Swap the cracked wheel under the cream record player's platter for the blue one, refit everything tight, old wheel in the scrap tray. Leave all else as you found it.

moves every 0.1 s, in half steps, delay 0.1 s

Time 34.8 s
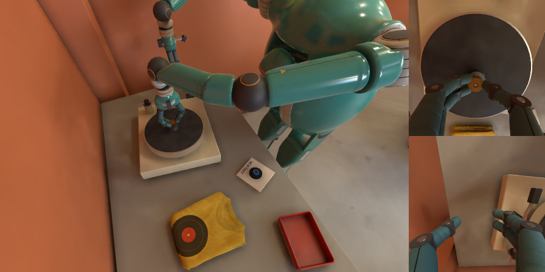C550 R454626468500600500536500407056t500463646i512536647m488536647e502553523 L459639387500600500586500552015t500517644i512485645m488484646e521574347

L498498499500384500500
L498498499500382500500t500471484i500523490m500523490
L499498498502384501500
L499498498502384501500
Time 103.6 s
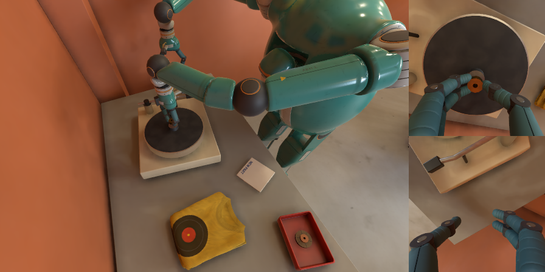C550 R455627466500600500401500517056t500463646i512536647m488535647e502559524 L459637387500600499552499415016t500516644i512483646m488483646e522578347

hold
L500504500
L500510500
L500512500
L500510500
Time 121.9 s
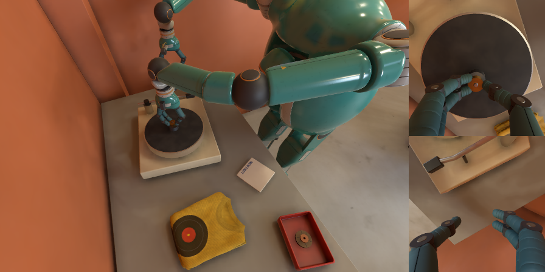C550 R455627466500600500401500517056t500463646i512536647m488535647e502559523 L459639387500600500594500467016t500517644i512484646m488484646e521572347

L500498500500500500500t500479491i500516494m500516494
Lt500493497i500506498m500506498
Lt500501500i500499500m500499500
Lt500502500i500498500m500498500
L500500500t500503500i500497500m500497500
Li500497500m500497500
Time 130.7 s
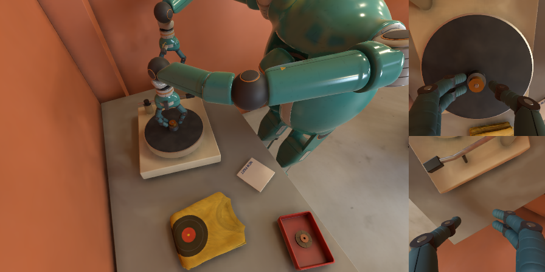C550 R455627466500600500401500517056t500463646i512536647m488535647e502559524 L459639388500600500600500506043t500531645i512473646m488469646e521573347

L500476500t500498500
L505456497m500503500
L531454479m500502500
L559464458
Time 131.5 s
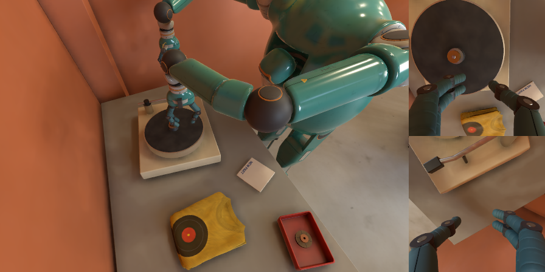C550 R455627466500600500401500517056t500463646i512536647m488535647e502559523 L475628376499600500600501507040t500529645i512472646m488472647e527567322

L579494445
L559498460
L531498479
hold
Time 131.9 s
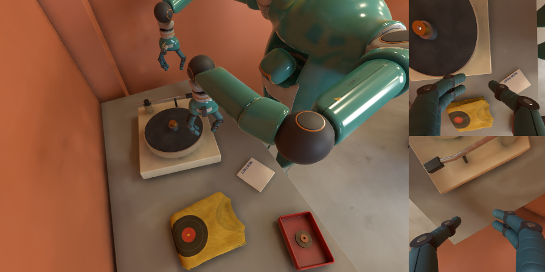C550 R455627466500600500401500517056t500463646i512536647m488535647e502559524 L494627364499600500600501507040t500529645i512472646m488472647e538566304

L500500500
hold
hold
hold
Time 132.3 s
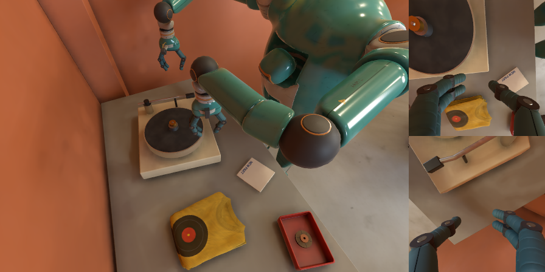C550 R455627466500600500401500517056t500463646i512536647m488535647e502559524 L494627363500600500600500507040t500529645i512472646m488472647e538566304

hold
hold
hold
hold
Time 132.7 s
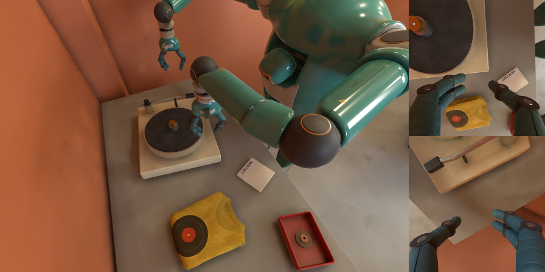C550 R455627466500600500401500517056t500463646i512536647m488535647e502559523 L494627363500600500600500507040t500529645i512472646m488472647e538566304

hold
hold
hold
hold
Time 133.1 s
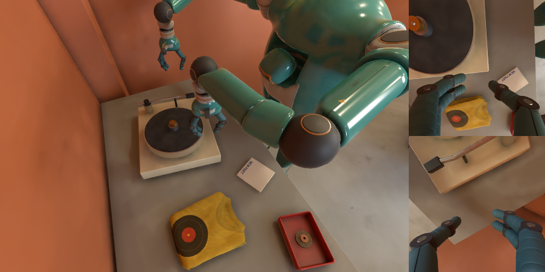C550 R455627466500600500401500517056t500463646i512536647m488535647e502559523 L494627363500600500600500507040t500529645i512472646m488472647e538566304

done
